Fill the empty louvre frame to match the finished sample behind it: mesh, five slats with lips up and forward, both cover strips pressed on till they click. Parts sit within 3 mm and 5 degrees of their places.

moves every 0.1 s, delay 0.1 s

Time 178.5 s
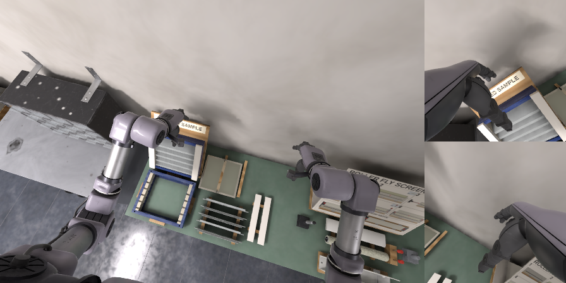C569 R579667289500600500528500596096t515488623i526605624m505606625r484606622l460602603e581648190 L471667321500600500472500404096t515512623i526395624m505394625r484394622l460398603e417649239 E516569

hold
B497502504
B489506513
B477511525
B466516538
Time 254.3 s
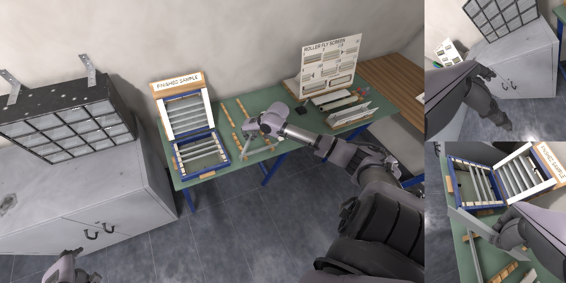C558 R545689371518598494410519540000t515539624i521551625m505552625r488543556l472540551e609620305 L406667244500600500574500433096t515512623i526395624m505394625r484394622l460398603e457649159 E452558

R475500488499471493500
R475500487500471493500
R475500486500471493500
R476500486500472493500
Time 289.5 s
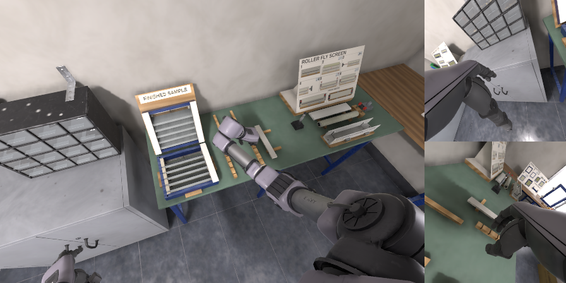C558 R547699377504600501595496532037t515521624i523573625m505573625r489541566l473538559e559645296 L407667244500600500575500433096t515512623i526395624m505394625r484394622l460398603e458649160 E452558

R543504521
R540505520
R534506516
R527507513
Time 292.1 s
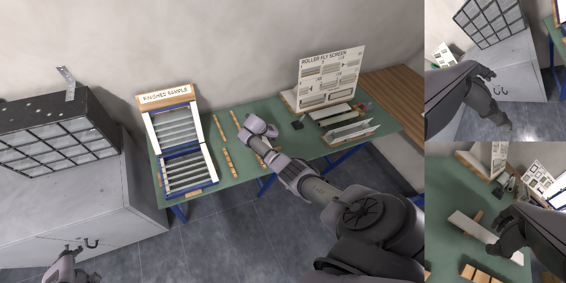C558 R573712390504600501595496532037t515521624i523573625m505573625r489541566l473538559e567639306 L407667244500600500575500433096t515512623i526395624m505394625r484394622l460398603e458649160 E452558

R500508500
R500505500
hold
hold
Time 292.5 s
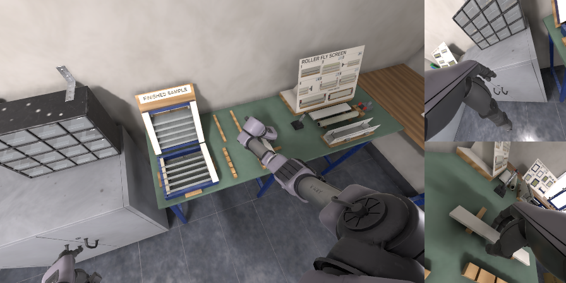C558 R573715390504600501594496533037t515521624i523573625m505573625r489541566l473538559e565639306 L407667244500600500575500433096t515512623i526395624m505394625r484394622l460398603e458649160 E452558

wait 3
Rt500504500i500496500m500497500
Rt500505500i500495500m500495500
Rt500505500i500495500m500495500
Rt500505500i499495500m500495500
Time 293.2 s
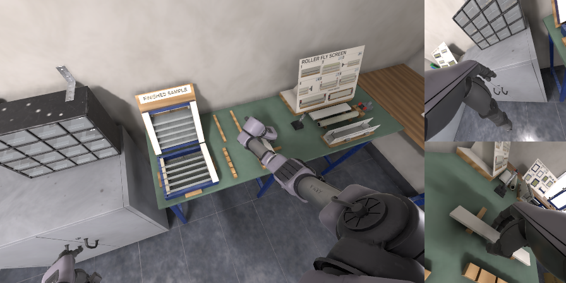C558 R573716390504600501594496533031t515524624i523570625m505570625r489541566l473538559e565639306 L407667244500600500575500433096t515512623i526395624m505394625r484394622l460398603e458649160 E452558

Rt500499500i499495500m500495500
Rt501505499i500497499m500498499
Rt502517495i499493498m500494497r500500498l500500498
Rt503528490i499490496m500490495r500500497
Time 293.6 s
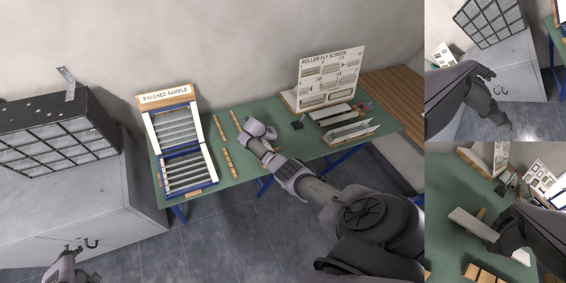C558 R573715390504600501594496533027t515524625i522566626m505566626r489541566l473538559e565639306 L407667244500600500575500433096t515512623i526395624m505394625r484394622l460398603e458649160 E452558

R500498500t503529490i499487496m500488495l500500497
R500494500i499486495m500487495r500500497
R500488500i499485496r500500497l500500498
R499482500l500500498
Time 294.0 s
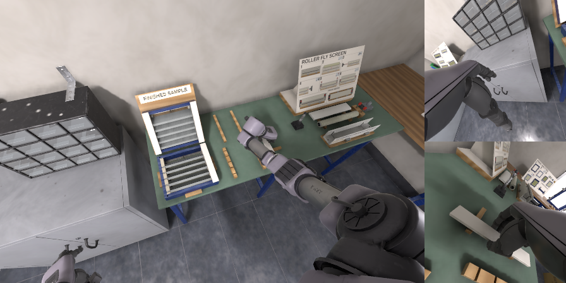C558 R573714390504600501594496533024t515528624i522567625m505567625r489541563l473538556e566639306 L407667244500600500575500433096t515512623i526395624m505394625r484394622l460398603e458649160 E452558

R496478499500497500500r500500497l500500498
R490477496499492500500
R482480492499486500500r500501497l500501498
R473485488500480500500
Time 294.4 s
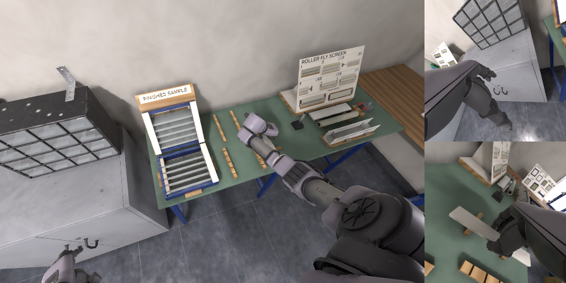C558 R571706389504600502592496538024t515527624i522566625m505567625r488541559l473538554e573640303 L407667244500600500575500433096t515512623i526395624m505394625r484394622l460398603e458649160 E452558

R466490485500475500500
R463492483499472500500r500501498l500501498
R461493483499471501500
R460494483500470501500
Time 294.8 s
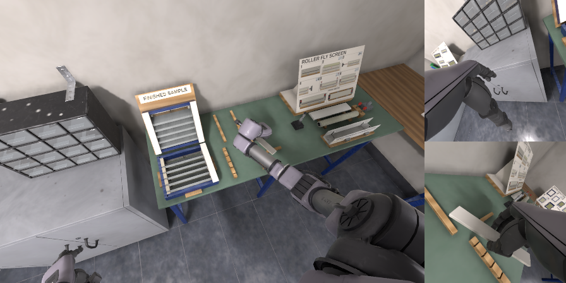C558 R557700383504600503573495568024t515527624i522566625m505566625r488542557l472539552e578644294 L407667244500600500575500433096t515512623i526395624m505394625r484394622l460398603e458649160 E452558

R461495483500470500500
R459496482500470500500
R459497483500471501500
R458499482500470501500
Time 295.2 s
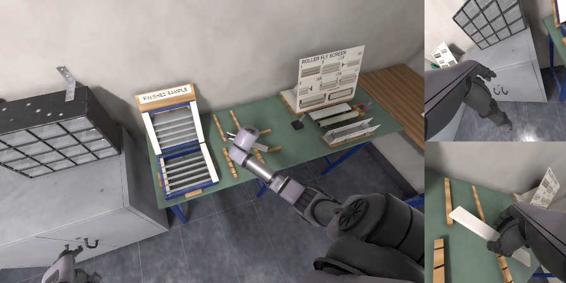C558 R539698375503600504536495593024t515527624i522566625m505566625r488542555l472540551e579648284 L407667244500600500575500433096t515512623i526395624m505394625r484394622l460398603e458649160 E452558

R457500481499470501500
R457500481499470501500
R456500482500469501500
R458500482500470501500
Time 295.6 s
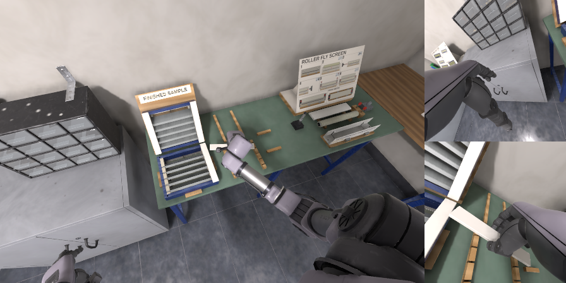C558 R521697367501600504491496600024t515527624i522566625m505566625r488542555l472540551e575651277 L407667244500600500575500433096t515512623i526395624m505394625r484394622l460398603e458649160 E452558

R457500482500470501500
R456500482500470501500
R456500482499470500500
R457500482499470500500
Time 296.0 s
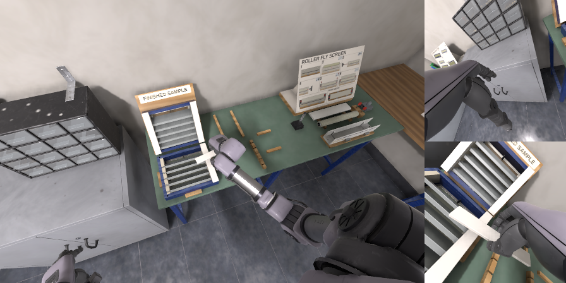C558 R502697359499600504448496585024t515527624i522566625m505566625r488542555l472540551e567653273 L407667244500600500575500433096t515512623i526395624m505394625r484394622l460398603e458649160 E452558

R457500482499470501500
R457501482499470501500
R456502482499470501500
R456502482499470501500
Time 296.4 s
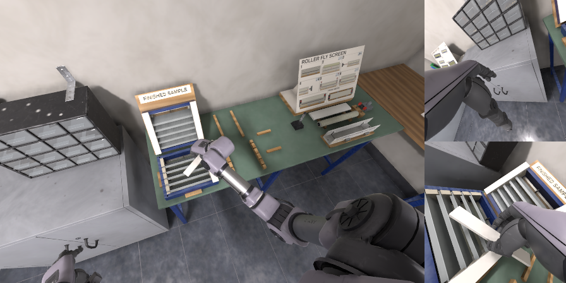C558 R484697351498600503416496554024t515527624i522566625m505566625r488542555l472540551e556653274 L407667244500600500575500433096t515512623i526395624m505394625r484394622l460398603e458649160 E452558

R457503482499470500500
R456504481499470500500
R459504483499472501500
R461506484499474501500
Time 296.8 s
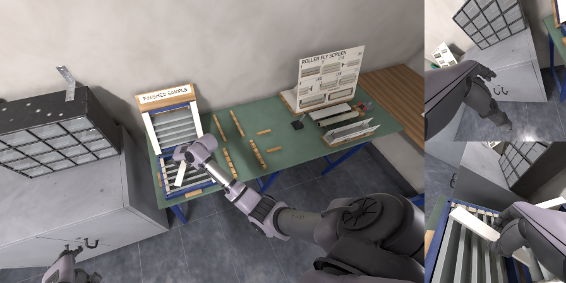C558 R465699342497600501401496512024t515527624i522566625m505566625r488542555l472540551e541650279 L407667244500600500575500433096t515512623i526395624m505394625r484394622l460398603e458649160 E452558

R466507486500478500500
R472508488500483500500
R478508490500488500500
R484508493500492500500
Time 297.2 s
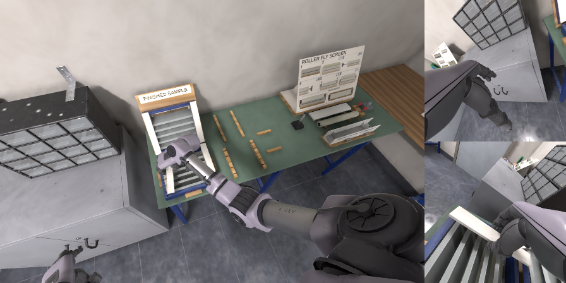C558 R450702336496600500403496478024t515527624i522566625m505566625r488542555l472540551e527643284 L407667244500600500575500433096t515512623i526395624m505394625r484394622l460398603e458649160 E452558

R488506495500495500500
R493504496500497500500
R496502498500498500500
hold
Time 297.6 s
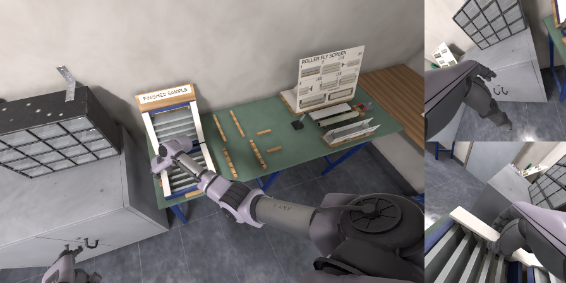C558 R444705333496600499405496469024t515527624i522566625m505566625r488542555l472540551e520639286 L407667244500600500575500433096t515512623i526395624m505394625r484394622l460398603e458649160 E452558

hold
hold
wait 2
R500502500
R500504500499499499500
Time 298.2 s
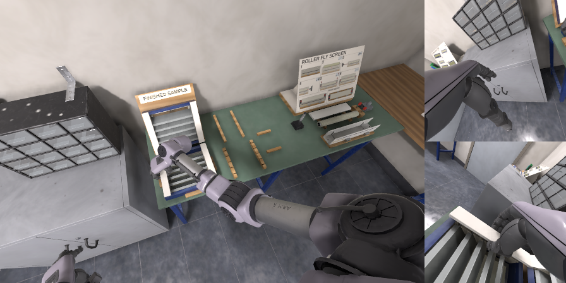C558 R444705333496600499405496468024t515527624i522566625m505566625r488542555l472540551e520638286 L407667244500600500575500433096t515512623i526395624m505394625r484394622l460398603e458649160 E452558

R499504500
R498504501
R499504500
R499502499
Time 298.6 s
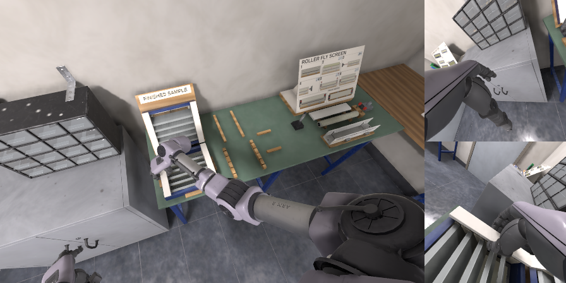C558 R443707333497600498406497467024t515527624i522566625m505566625r488542555l472540551e519637288 L407667244500600500575500433096t515512623i526395624m505394625r484394622l460398603e458649160 E452558

R498502498
R497503498
hold
R499501500
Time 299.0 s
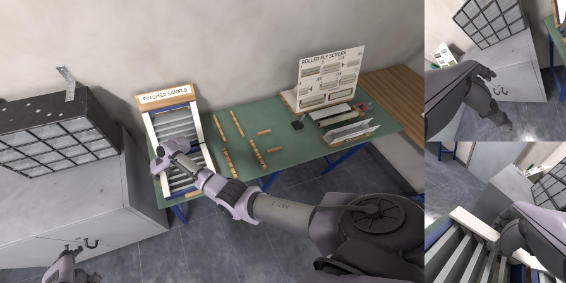C558 R443708333497600498406497467024t515527624i522566625m505566625r488542555l472540551e518636288 L407667244500600500575500433096t515512623i526395624m505394625r484394622l460398603e458649160 E452558

R500501500
R500502500
hold
hold
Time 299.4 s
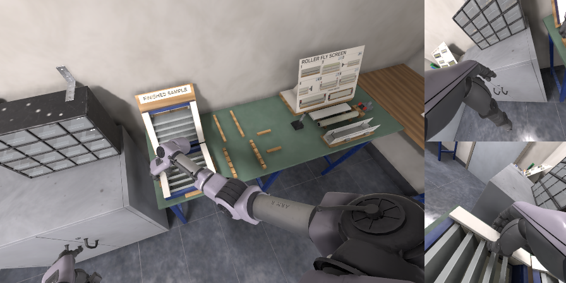C558 R443708333497600498405497467024t515527624i522566625m505566625r488542555l472540551e518636288 L407667244500600500575500433096t515512623i526395624m505394625r484394622l460398603e458649160 E452558

hold
R500501500500500499500t501514496i499493498m500494498
Rt500499500i500499500m500499500
Ri500501500m500501500
R501501500
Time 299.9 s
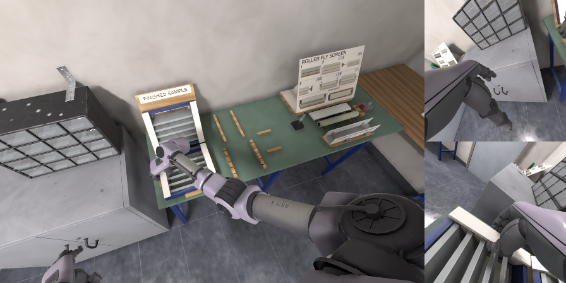C558 R443708333498600498405497467026t515525624i522567625m505567625r488542555l472540551e517636288 L407667244500600500575500433096t515512623i526395624m505394625r484394622l460398603e458649160 E452558

Rt500501500i500501500m500501500
Rt500499500i500501500m500501500
Rt500495500i500505500m500505500r500500501
Rt500494500i501506500m500507500r500498505l500499504
Rt500497500i500504500m500505500r500499505l501498505
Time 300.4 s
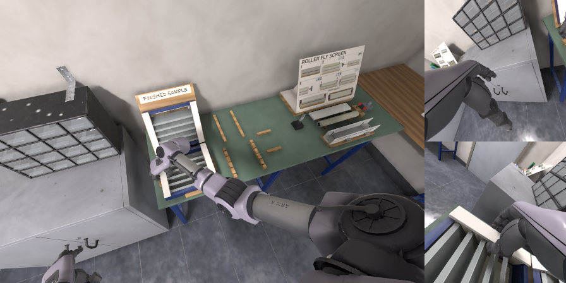C558 R443709333498600498405498467031t515523624i522569626m505569625r488542556l472540551e517636288 L407667244500600500575500433096t515512623i526395624m505394625r484394622l460398603e458649160 E452558

Rm500501500r500499505l501498506
R500498500r500499506l500499504
R500496500l500500503
R499493500l500500502
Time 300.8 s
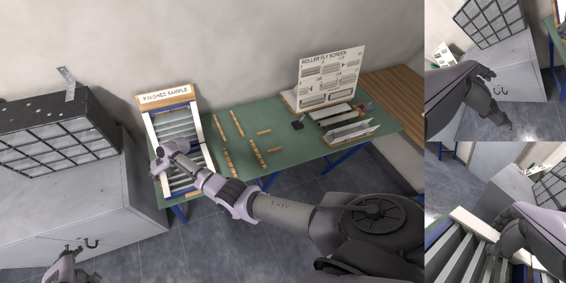C558 R443708333498600498405498467038t515520624i523573626m505574625r489541562l473537557e517636288 L407667244500600500575500433096t515512623i526395624m505394625r484394622l460398603e458649160 E452558

R498489500
R495489499500500501500r500500501
R491493499
R488498499
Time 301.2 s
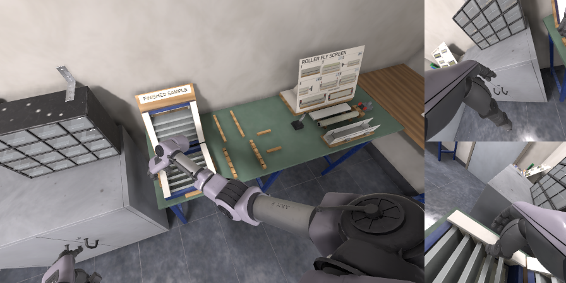C558 R442704333497600499405497467038t515520624i523573626m505573625r489540565l473537559e518637287 L407667244500600500575500433096t515512623i526395624m505394625r484394622l460398603e458649160 E452558

R487501500501500501500
R491503500
R495506500
R498508500t500501500
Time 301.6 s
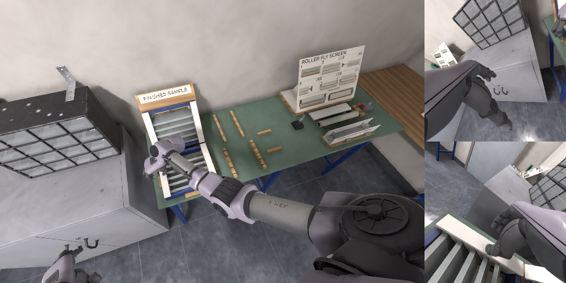C558 R437704332496600499406496467038t515520624i523573626m505573625r489540566l473537559e514633288 L407667244500600500575500433096t515512623i526395624m505394625r484394622l460398603e458649160 E452558

R500510499
R501512498t497504500
R502513497t496505500
Rt495506500
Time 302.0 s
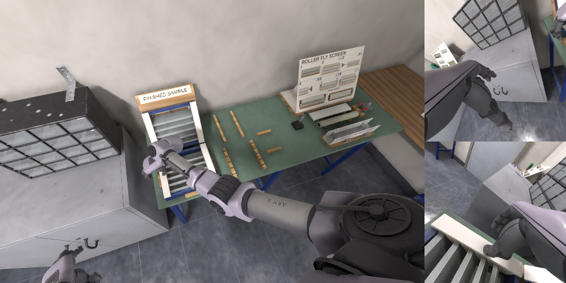C558 R436705333497600500405497468041t519517624i523573626m505573625r489540566l473537559e512631289 L407667244500600500575500433096t515512623i526395624m505394625r484394622l460398603e458649160 E452558

R503513496t493507500
Rt493508500
Rt492509500
Rt491509499
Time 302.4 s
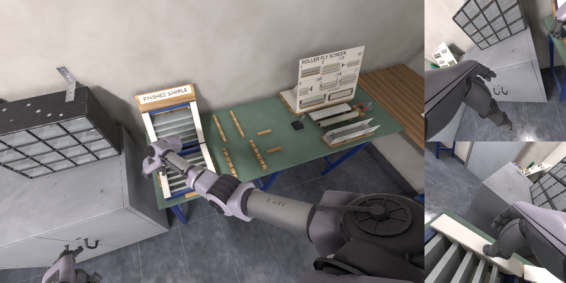C558 R436705333499600500405499468041t519517625i523573626m505573625r489540566l473537559e511631289 L407667244500600500575500433096t515512623i526395624m505394625r484394622l460398603e458649160 E452558

Rt491510499
Rt490510499
Rt490510499
Rt490511499
R502511497t489512498
R503507497
R503501498t489512498
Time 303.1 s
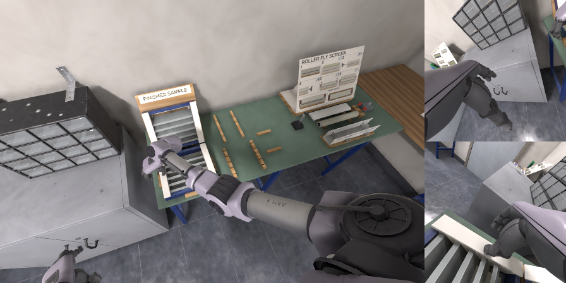C558 R436705333499600500405499468040t517518625i523573626m505573625r489540566l473537559e511631289 L407667244500600500575500433096t515512623i526395624m505394625r484394622l460398603e458649160 E452558

R502491500t493510498
R507481503500501503500t500503499
R516476506500504501500t506494501
R528477508500507500500t508491502
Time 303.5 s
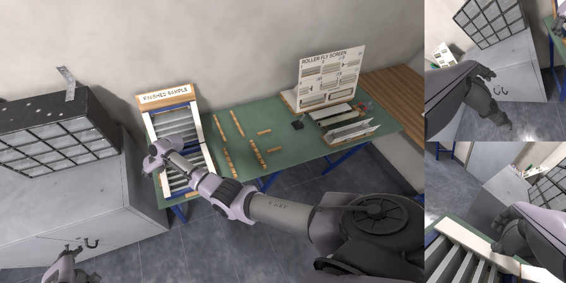C558 R438700333496600500405497469028t507530623i523573626m505573625r489540566l473537559e515635287 L407667244500600500575500433096t515512623i526395624m505394625r484394622l460398603e458649160 E452558

R538480512499509500500
R546485515499510500500
R552487518500510500500t501498500
R553489517500510499500
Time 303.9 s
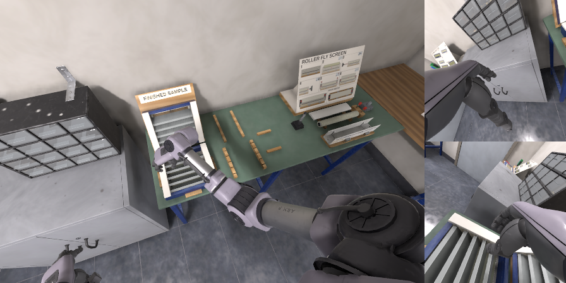C558 R453692338496600500402496481036t514522625i523573626m505573625r489540566l473537559e530644284 L407667244500600500575500433096t515512623i526395624m505394625r484394622l460398603e458649160 E452558

R553491517499509499500
R553492518499509499500
R553492518499508499500
R554492518500508499500
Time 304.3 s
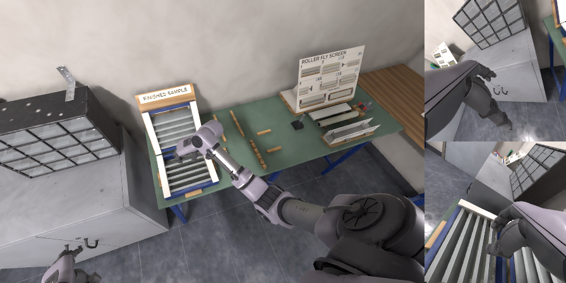C558 R475687346497600501400497495038t515521625i523573626m505573625r489540566l473537559e551648288 L407667244500600500575500433096t515512623i526395624m505394625r484394622l460398603e458649160 E452558

R552493517500508499500
R552493517499508499500
R552492518499508499500
R549493517500508499500
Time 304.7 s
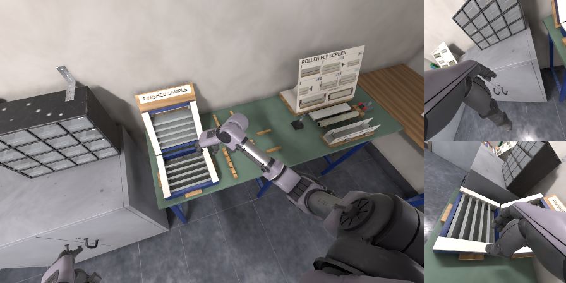C558 R499684353498600501400498507038t515521625i523573626m505573625r489540566l473537559e578644295 L407667244500600500575500433096t515512623i526395624m505394625r484394622l460398603e458649160 E452558

R543494514500507499500
R533495510500505499500
R522497508500503500500
R512498505500502500500
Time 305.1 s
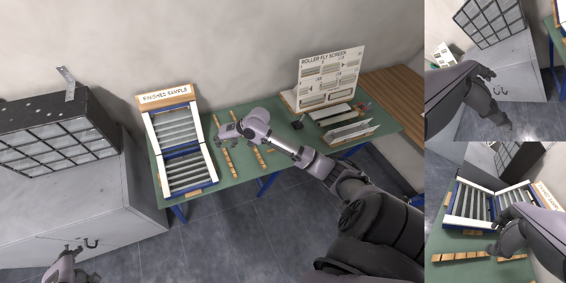C558 R518681360500600501402500517038t515521625i523573626m505573625r489540566l473537559e601630302 L407667244500600500575500433096t515512623i526395624m505394625r484394622l460398603e458649160 E452558

R505499502
hold
hold
hold
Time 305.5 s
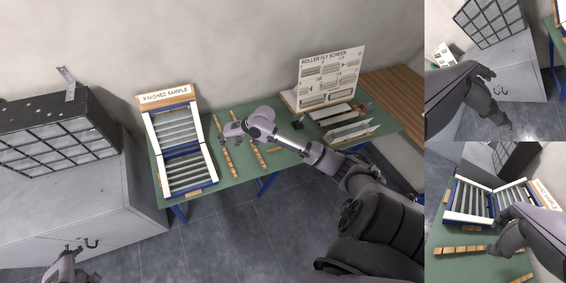C558 R521680361500600501402500519038t515521625i523573626m505573625r489540566l473537559e605626303 L407667244500600500575500433096t515512623i526395624m505394625r484394622l460398603e458649160 E452558

hold
hold
hold
hold
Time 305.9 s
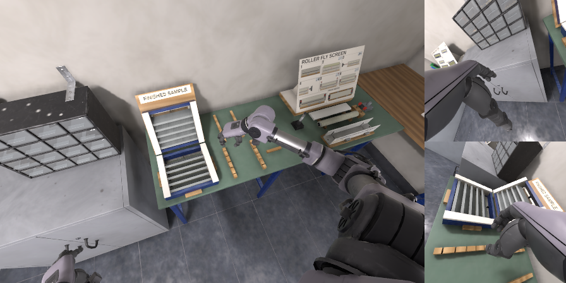C558 R521680361500600501402500519038t515521625i523573626m505573625r489540566l473537559e604626303 L407667244500600500575500433096t515512623i526395624m505394625r484394622l460398603e458649160 E452558

hold
hold
hold
hold
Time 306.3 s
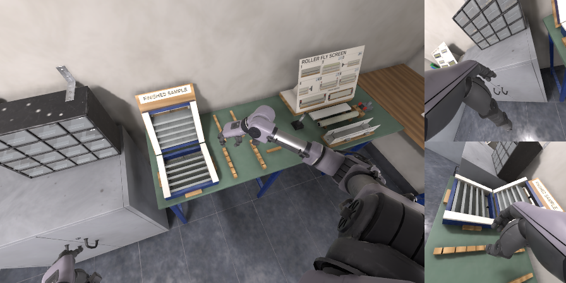C558 R521680361500600501402500519038t515521625i523573626m505573625r489540566l473537559e604627303 L407667244500600500575500433096t515512623i526395624m505394625r484394622l460398603e458649160 E452558

done
